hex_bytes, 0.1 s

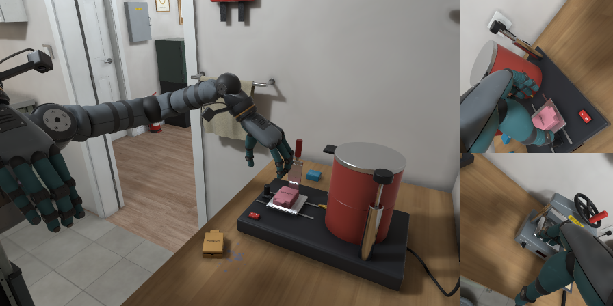R -256 232 348, 0 100 0, 86 0 -52, 96, tips 15 -12 123, 21 106 124, 4 106 125, -13 107 122, -28 104 102. L 84 358 668, 10 99 12, -78 0 63, 74, tips 15 -2 125, 21 -91 126, 4 -91 126, -13 -92 121, -27 -89 109. Camera 557, -1 43 90, 100 2 0

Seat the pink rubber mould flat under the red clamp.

done
